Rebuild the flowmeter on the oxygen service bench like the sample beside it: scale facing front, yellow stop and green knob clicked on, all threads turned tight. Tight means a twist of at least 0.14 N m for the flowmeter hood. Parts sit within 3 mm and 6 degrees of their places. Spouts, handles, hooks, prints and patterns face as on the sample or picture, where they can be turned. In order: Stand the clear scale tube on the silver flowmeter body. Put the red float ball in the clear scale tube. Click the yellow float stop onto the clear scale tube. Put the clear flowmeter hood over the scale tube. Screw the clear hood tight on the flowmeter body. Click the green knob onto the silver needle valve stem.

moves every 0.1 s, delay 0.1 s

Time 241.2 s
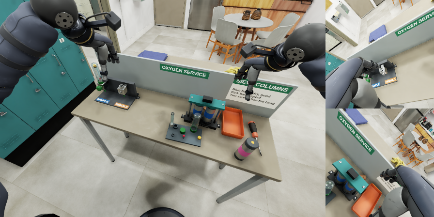C547 R572575348500600500508500600096t515488623i521606624m504606625r487607622l472604602e623565276 L453561355500600500492500400096t515512623i521394624m504394625r487393622l472396602e388553300

hold
B503500494
B510500480
B518499462
R503502503 L504501504 B524499447
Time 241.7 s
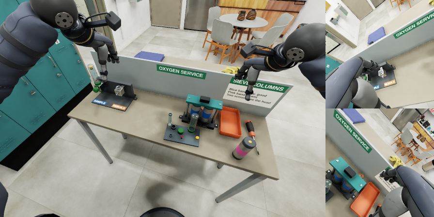C547 R572574349500600500508500600096t515488623i521606624m504606625r487607622l472604602e623565278 L454560355500600501492501400096t515512623i521394624m504394625r487393622l472396602e388554299

R505503503 B528499442
B527499444
B523499453
B515499468
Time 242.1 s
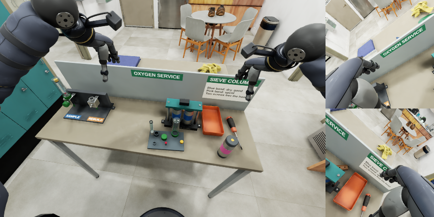C547 R572575348500600500508500600096t515488623i521606624m504606625r487607622l472604602e622564276 L454561355500600500492500400096t515512623i521394624m504394625r487393622l472396602e387553296

R497497496
R496498498 L496499496
R496498498
hold
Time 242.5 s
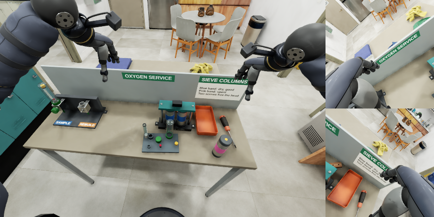C547 R572575349500600500508500600096t515488623i521606624m504606625r487607622l472604602e623565276 L453561355500600500492500400096t515512623i521394624m504394625r487393622l472396602e389553301

hold
hold
hold
hold
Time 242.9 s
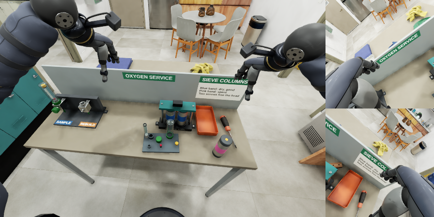C547 R572575348500600500508500600096t515488623i521606624m504606625r487607622l472604602e623565276 L453561355500600500492500400096t515512623i521394624m504394625r487393622l472396602e388553300

hold
hold
hold
Li499500500m500508500r500503501
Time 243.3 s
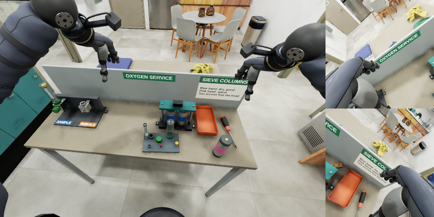C547 R572575348500600500508500600096t515488623i521606624m504606625r487607622l472604602e623565276 L454561355500600500492500400096t515512623i521394624m504394625r487393622l472396602e389553301

Li497500500m500530494r500525500l501510505
Li495500500m501553474r501555484l504540505
Li495500500m502552453r502560458l507563484
Lm502532456r502540445l506553458
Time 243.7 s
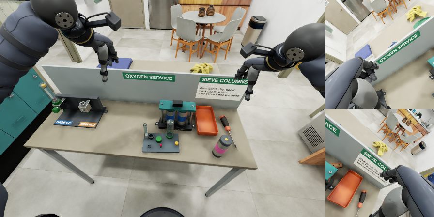C547 R572575348500600500508500600096t515488623i521606624m504606625r487607622l472604602e623565276 L453561355500600500492500400081t515512623i517395624m505436611r488434616l474421610e389553301

Lr501514460l503526456
Lr501502483l501504471
Lr501500496
Lm500500499l500500496
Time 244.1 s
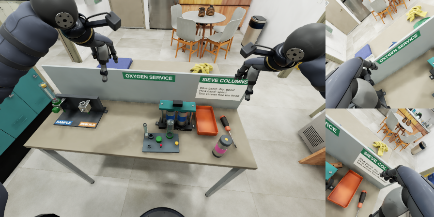C547 R572575348500600500508500600096t515488623i521606624m504606625r487607622l472604602e623565276 L453561355500600500492500400072t515512623i515395624m506456575r490460567l479461563e388553300

Lr500500499l500500498
hold
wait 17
R504500494 L502505499500497500500t500492502i500514502
R508500489 L504510498500494500500t500488502i500517502
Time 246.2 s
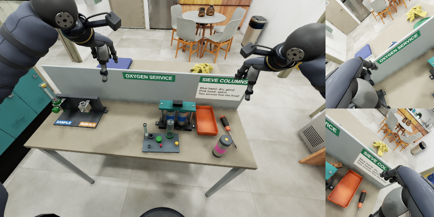C547 R572575348500600500508500600096t515488623i521606624m504606625r487607622l472604602e623565276 L454561355500600500493500400072t515512623i515395624m506456574r490460566l478461560e389553300

R512500485 L507515497500491500500i500516501
R513500483 L509519496500488500500t500489500i500511500
R513500484 L511524496500485500500t500491500i500511500e507501506
R510500486 L512527495500483500500t500492499i500511500e507492506
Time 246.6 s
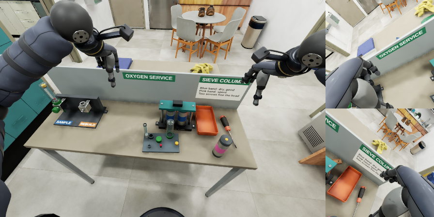C547 R577575342500600500508500600096t515488623i521606624m504606625r487607622l472604602e627564270 L457568354500600500508500400047t515498625i515415626m506456574r490460566l478461560e391556302

R508500489 L512528495500482500500t500491500i500511500e508490507
R506499492 L512530495500482500500t500491500i500505500e511492509
L513531495500482500500t500490500i500505500e514493511
L514531495500481500500t500491500e518491513
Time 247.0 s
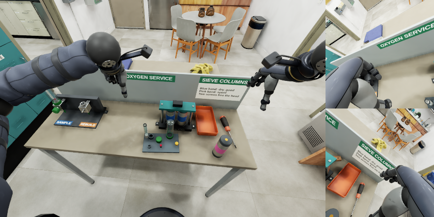C547 R580575338500600500508500600096t515488623i521606624m504606625r487607622l472604602e631563263 L462582352500600500534500406031t515487625i515426626m506456574r490460566l478461560e394553305

L513531495500481500500t500499499i500506499e521491514
L513532495500481500500t501483497i502520495m500500498r500500498l501499498e523493514
R500500499 L514532495500481500500t500498500i500502500m500501500r500499500l501500500e525495515
Re501499498 L514531494500481500500t501484497i502512497m500500499r500500498l500500499e527495514
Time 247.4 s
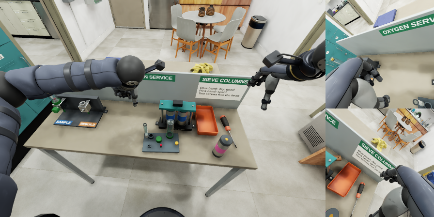C547 R580575338500600500508500600096t515488623i521606624m504606625r487607622l472604602e631563263 L468595349500600500559500420014t516476624i516438623m506456573r490460565l479461559e403550311

L514532494500481500500t499504501i498489502m500500501r500500501l500500501e527496512
L513531495500482500500i499492501e529497511
L512529495500483500500e528499510
L511525496500485500500e525501508
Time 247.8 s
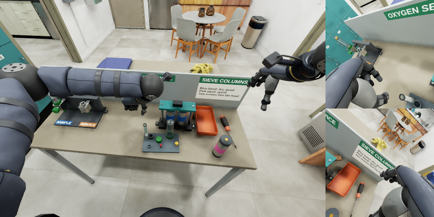C547 R580575337500600500508500600096t515488623i521606624m504606625r487607622l472604602e631562263 L474609347500600500579500439017t515476624i515431625m506456574r490460566l479461560e415548317

L508521497500488500500e521499506
L505518497500490499500e516498504
L503518498500493499500e512504503
L502520499500496500500e509509502
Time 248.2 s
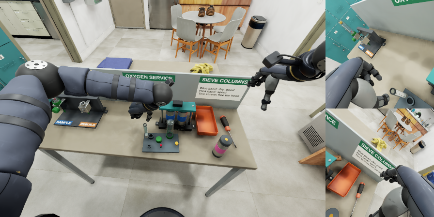C547 R580575337500600500508500600096t515488623i521606624m504606625r487607622l472604602e631563263 L477618346500600501589500454020t515478624i515429625m506456574r490460566l479461560e424548319

L501518500500498500500e505511501
L501513500500499500500e504508501
Re500500500 L500507499
hold
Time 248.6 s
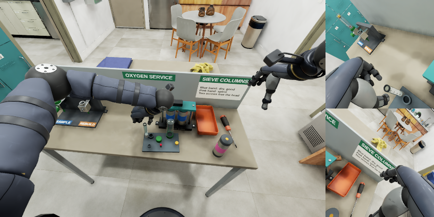C547 R580574337500600500508500600096t515488623i521606624m504606625r487607622l472604602e631562263 L478624346500600500590500457020t515478624i515429625m506456574r490460566l479461560e427550320

hold
hold
L500506501
L500513501
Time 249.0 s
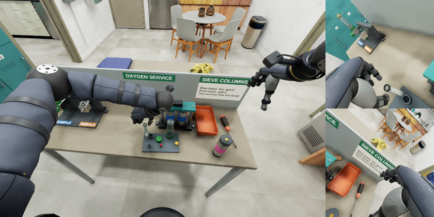C547 R580575337500600500508500600096t515488623i521606624m504606625r487607622l472604602e631563263 L478625346500600500590500457020t515478624i515429625m506456574r490460566l479461560e427551320

L500516501
L500515500
L500512500
L500509500
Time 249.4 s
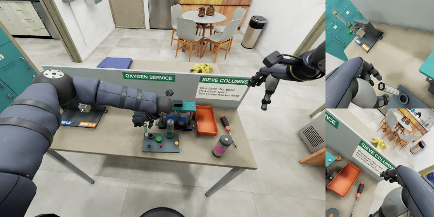C547 R580575337500600500508500600096t515488623i521606624m504606625r487607622l472604602e631563263 L478632346500600500590500457020t515478624i515429625m506456574r490460566l479461560e428554320

hold
L500502499
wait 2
Lt500495500i499503500
Lt500494500i499504500
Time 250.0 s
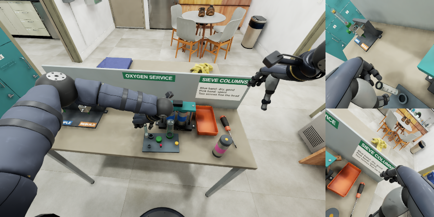C547 R580575337500600500508500600096t515488623i521606624m504606625r487607622l472604602e631563263 L478634346500600500590500457020t515478624i515429625m506456574r490460566l479461560e428556320

Li500504500
Lt500495500i500505500
Lt500496500i500505500
Lt500496500i500505500
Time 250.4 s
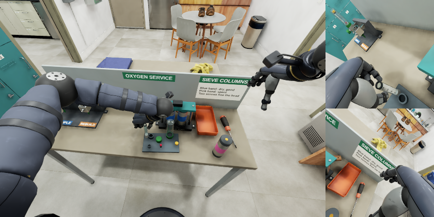C547 R580575337500600500508500600096t515488623i521606624m504606625r487607622l472604602e631563263 L478634346500600500590500457012t515472624i515433625m506457574r490460566l479461560e428556320

Lt500496500i500505500
Lt500496500i501505500
Lt500496500i501505500
Lt501497499i501504499l500500499
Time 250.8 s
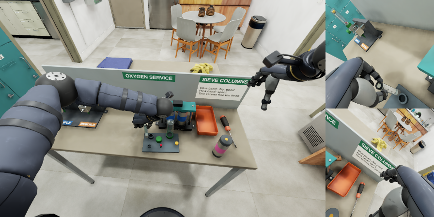C547 R580575337500600500508500600096t515488623i521606624m504606625r487607622l472604602e631563263 L478634346500600500590500457006t515468625i515438626m506457574r490460566l479461560e428556320

Lt501493497i501507497m500500497r500500497l500500497
Ll501500497
Lt501491498i501508498m500500497r500500497
Lm500500497r500500497l501499498
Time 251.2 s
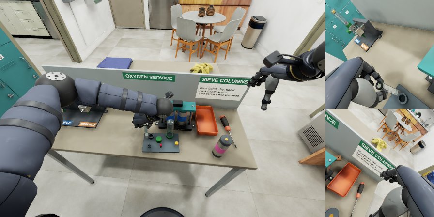C547 R580575337500600500508500600096t515488623i521606624m504606625r487607622l472604602e631563263 L478634346500600500590500457005t515467624i516439625m506456572r490460564l479461557e428556320

Lm500500497r500500497l500500498
Lm500500497l500500498
Lm500500497r500500497l500500498
L500498500
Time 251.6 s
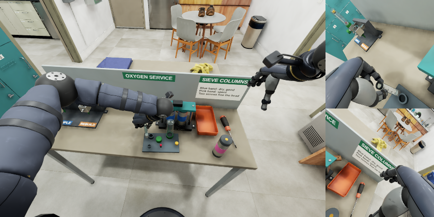C547 R580575337500600500508500600096t515488623i521606624m504606625r487607622l472604602e631563263 L478634346500600500590500457004t515467624i516439626m506456569r490460561l479460555e428556320

L500491500500501500500m500500497r500499498l500499498
L499482500500503500500
L495474501500505500500
L491470502500506500500m500499499r499499499l500499499
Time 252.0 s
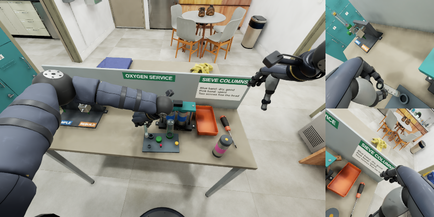C547 R580575337500600500508500600096t515488623i521606624m504606625r487607622l472604602e631563263 L478630346500600500589500455004t515467625i516439626m507456565r490459559l479460553e427554320

L487476502500510500500
L483484503500514500500
L477488505500517500500
L472489506500519500500e461484484
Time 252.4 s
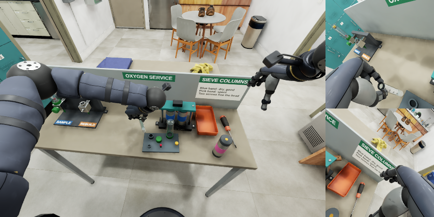C547 R580575337500600500508500600096t515488623i521606624m504606625r487607622l472604602e631563263 L472620347500600500581500442005t515467625i516439626m507455564r490459558l478459552e418547318

L469490506500519500500e461485481
L468490506500518500500e458488477
L468490506500518500500e459490474
L469490506500519500500
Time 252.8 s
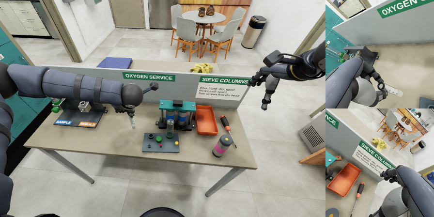C547 R580574337500600500508500600096t515488623i521606624m504606625r487607622l472604602e631563263 L460615349500600500562500422005t515467625i516439626m507455564r490459558l478459552e401541310

L469489507500519500500
L469489507500518500500
L469490508500518500500
L469490509500519500500
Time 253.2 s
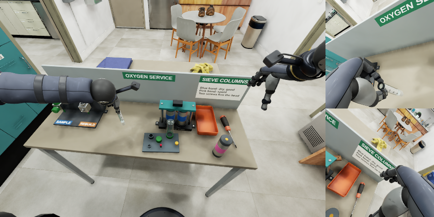C547 R580574337500600500508500600096t515488623i521606624m504606625r487607622l472604602e631563263 L446610352500600500538500407005t515467625i516439626m507455564r490459558l478459552e385539296

L469489510500519500500e474499466
L469490510500519500500
L469490511500519500500
L470490512500519500500
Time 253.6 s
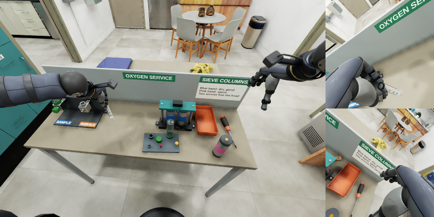C547 R580575337500600500508500600096t515488623i521606624m504606625r487607622l472604602e631563263 L433606357500600500510500401005t515467625i516439626m507455564r490459558l478459552e374539282

L470490513500519500500
L470490514500519500500
L470490515501519500500
L471490515501519501500
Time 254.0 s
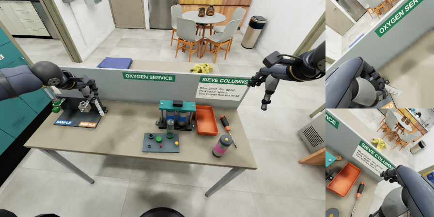C547 R580575337500600500508500600096t515488623i521606624m504606625r487607622l472604602e631563263 L419602362501600499482500402005t515467625i516439626m507455564r490459558l478459552e369541273

L470490515500519501500
L471490516500519500500
L471490516500519500500
L472490516500518501500e508497516
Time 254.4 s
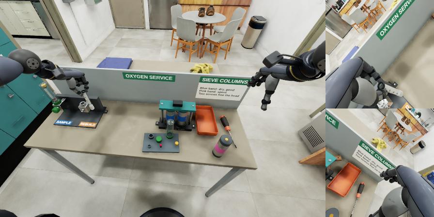C547 R580575337500600500508500600096t515488623i521606624m504606625r487607622l472604602e631563263 L406598369500600500456500410005t515467625i516439626m507455564r490459558l478459552e369542273

L474491515500517501500e510496519
L477491513500516500500
L480493511501514500500
L482494510501512500500
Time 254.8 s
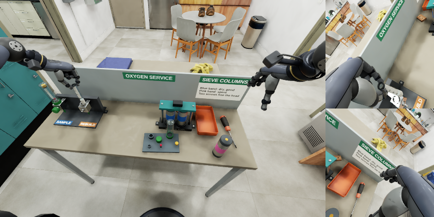C547 R580575337500600500508500600096t515488623i521606624m504606625r487607622l472604602e631563263 L395594375500600499435500424005t515467625i516439626m507455564r490459558l478459552e373541281

L487498507500510500500
L493502504500508501500
L497504501500506501500
L499504500500505500500
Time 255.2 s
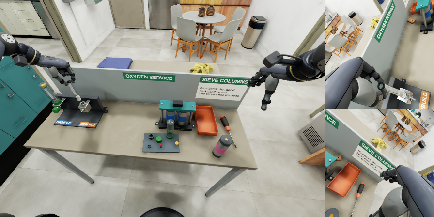C547 R580575337500600500508500600096t515488623i521606624m504606625r487607622l472604602e631563263 L389593379500600500424500435005t515467625i516439626m507455564r490459558l478459552e377542287

L500503500
hold
hold
hold
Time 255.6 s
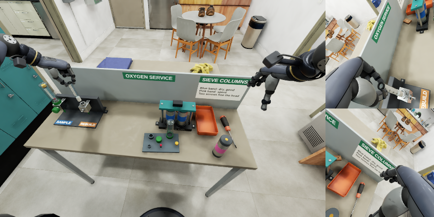C547 R580575337500600500508500600096t515488623i521606624m504606625r487607622l472604602e631563263 L389594379500600500421500439005t515467625i516439626m507455564r490459558l478459552e378543289

L501504501501500502500
L501509502502500503500
L501512503502500503500
L502512503502500503500
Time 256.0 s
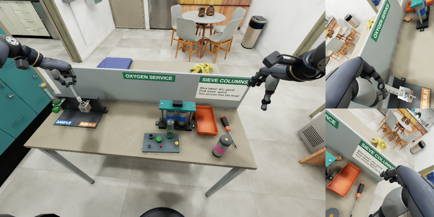C547 R580575337500600500508500600096t515488623i521606624m504606625r487607622l472604602e631563263 L389596379498600502421499439005t515467625i516439626m507455564r490459558l478459552e378544289

L502510502
L500508500
L500505500
L500505499
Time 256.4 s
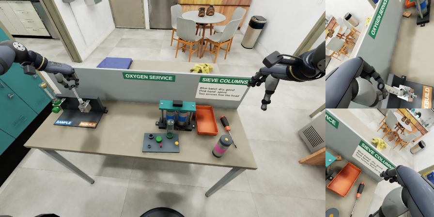C547 R580575337500600500508500600096t515488623i521606624m504606625r487607622l472604602e631563263 L389600380495600503421498439005t515467624i516439626m507455564r490459558l478459552e378545289

L500506500
L499508500
L499510501
L499510500
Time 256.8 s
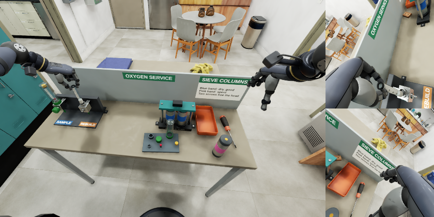C547 R580575338500600500508500600096t515488623i521606624m504606625r487607622l472604602e631563263 L389601380495600504421499439005t515467624i516439626m507455564r490459558l478459552e377546289

L499508500
L499508500
L499508500
L499507500
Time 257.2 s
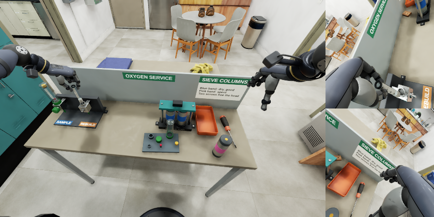C547 R580575338500600500508500600096t515488623i521606624m504606625r487607622l472604602e631563263 L389603381495600504421499438005t515467624i516439626m507455564r490459558l478459552e377547289

hold
hold
hold
L498501500
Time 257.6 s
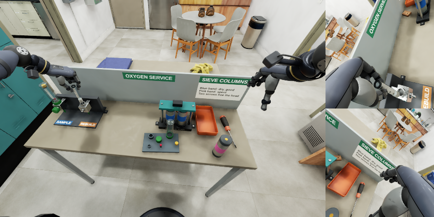C547 R580575338500600500508500600096t515488623i521606624m504606625r487607622l472604602e631563263 L389604380495600504421499438005t515467624i516439626m507455564r490459558l478459552e377547289

L497498499
L497496499
L499495499e500493499
L500495500e501493500
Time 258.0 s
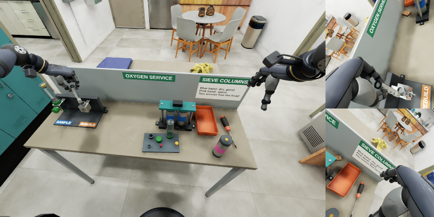C547 R581575337500600500508500600096t515488623i521606624m504606625r487607622l472604602e631563263 L389603380495600503421498439005t515467625i516439626m507455564r490459558l478459552e377546288

Le501498501
hold
hold
L499500500500500499500
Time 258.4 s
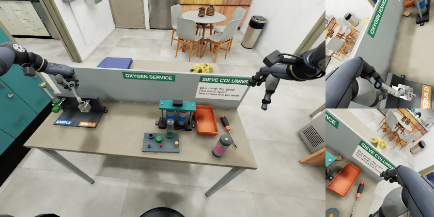C547 R580574337500600500508500600096t515488623i521606624m504606625r487607622l472604602e631563263 L389601380495600503421498439005t515467625i516439626m507455564r490459558l478459552e377544288

L498500500499500497500
L498500501498500495500
L498500502498500494500
L498501502498500494500
